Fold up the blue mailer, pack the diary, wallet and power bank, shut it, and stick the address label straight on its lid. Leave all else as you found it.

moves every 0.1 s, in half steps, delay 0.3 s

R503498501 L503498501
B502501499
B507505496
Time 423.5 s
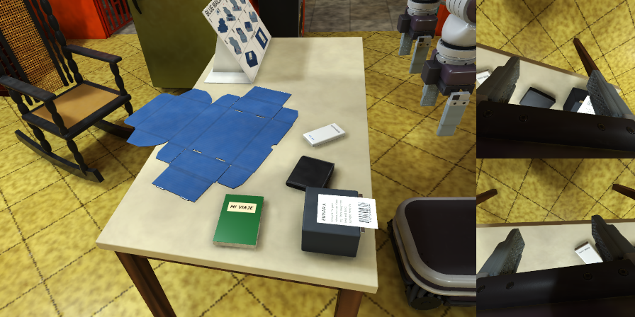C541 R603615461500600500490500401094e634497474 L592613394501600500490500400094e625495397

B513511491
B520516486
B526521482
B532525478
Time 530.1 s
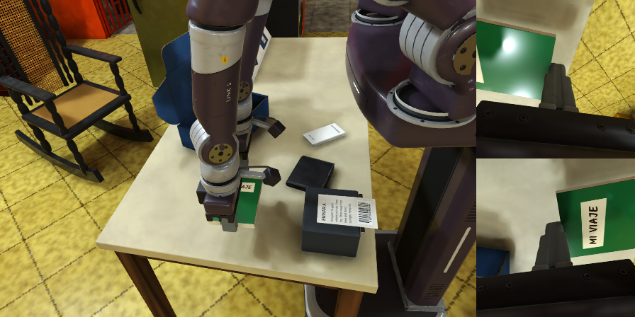C541 R489637396499600496483496402000e520521419 L483637357500600504483504402000e506513358

R510488584498494501500 L523490600504496499500
R512492583 L524492600504496499500
R512492583498496501500 L523492600504496500500
R512492583498496501500 L521492601504496500500
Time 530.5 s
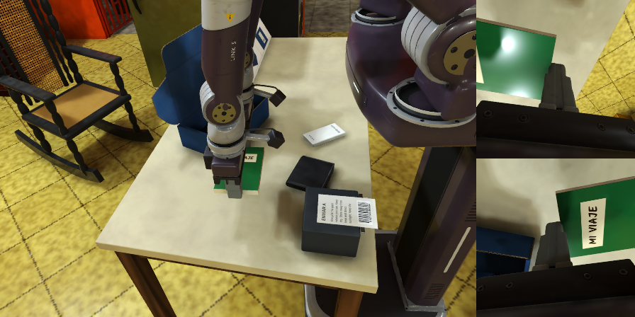C541 R491633414499600496487496401000e520513430 L487633375500600503487503401000e508509371

R511492581497496499500 L520492599504496500500
R509492565497496499500 L514490584
R506494545 L509490565504498500500
R503496520 L504492539
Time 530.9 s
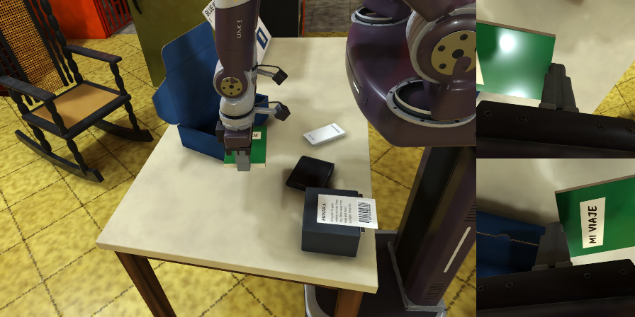C541 R494632434499600496490496401000e519509442 L492633394500600503490503401000e511508386

R500496500498500501500
hold
hold
hold
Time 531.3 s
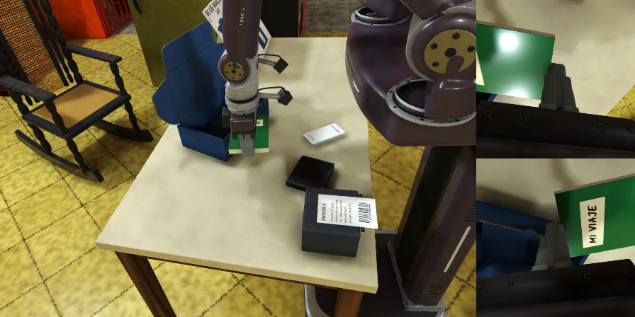C541 R495631441500600496491496400000e518508447 L494632401501600503491503400000e513508391

hold
B499502492
B498505476
B497508460
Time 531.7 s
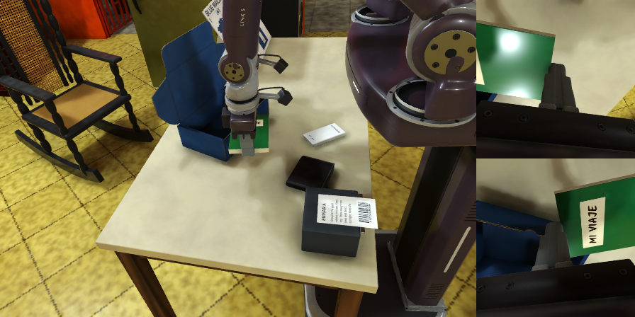C541 R495632441500600496491496400000e518508447 L494632401501600503491503400000e513508391

B496511447
B495513438
B495514433
B495514433
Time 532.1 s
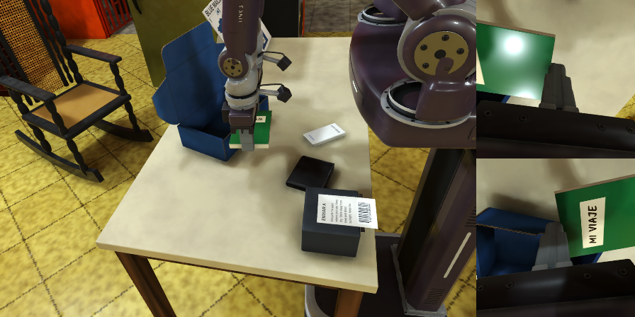C541 R500632448499600496480496402000e523508451 L494632408501600503480503402000e512508396

L500496511 B495513437
B496511446
B497508460
B498505476
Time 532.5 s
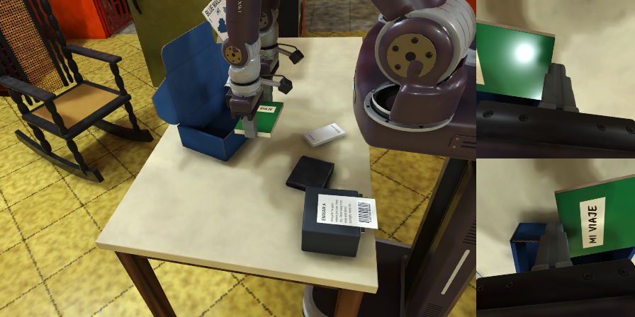C541 R510631458498600496462496408000e534509457 L497632421502600503462503408000e512508405

hold
hold
hold
hold
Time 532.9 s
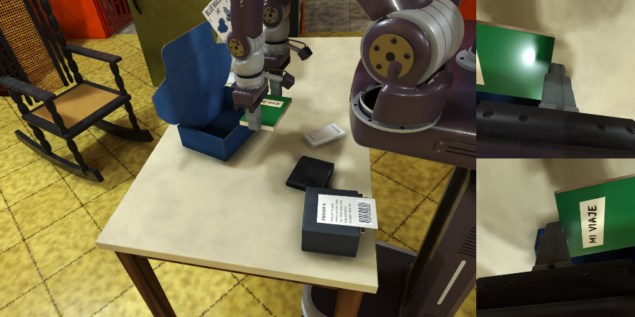C541 R515631462498600497454496411000e539509459 L499633426502600503454503411000e512508409

R481496501 L486494520504502500500
R465496509497504503500 L467494532504504500500
R446496520496508501500 L446494544504506499500
R434496529496508501500 L433494555504508499500
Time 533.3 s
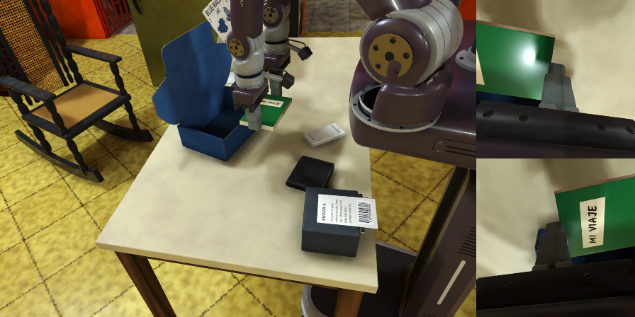C541 R514632463498600497454496411000e538509460 L497632426502600503454504411000e512509409

R429496533497508503500 L428494559504510500500
R428496531497508503500 L427494557504510500500
R426496532497506503500 L431496556
R428500531497504503500 L435500554
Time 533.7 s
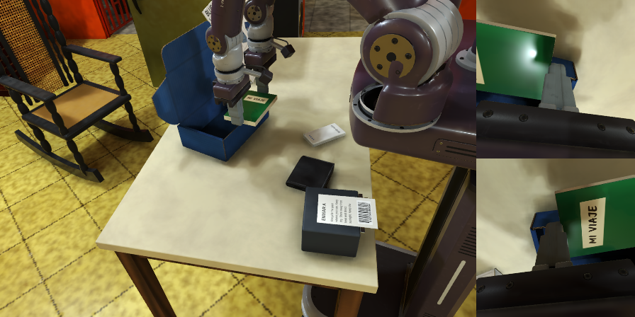C541 R502631470498600497449496414000e535513464 L483632435502600502449503414000e507514410

R438522523 L448522545507502502500
R454546513 L465544537
R473558502 L484558525
R486560492 L498560518
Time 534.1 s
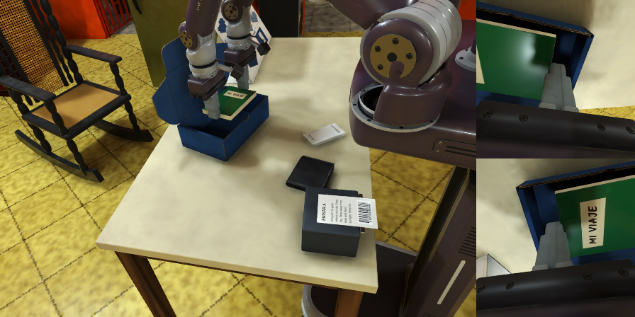C541 R489634478498600497447497416000e531521468 L469634444502600502446503416000e502523413

R493560488 L505560513
R493558488 L507558512
R493546488 L507550512
R493534488 L507536512
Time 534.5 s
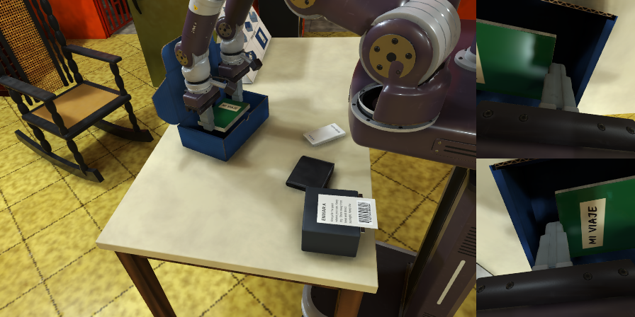C541 R486647480498600497447497416000e526534469 L466648446502600502446503416000e498536415

R493524488 L507524512
R493516488 L507516512
R491506488 L507508512
hold
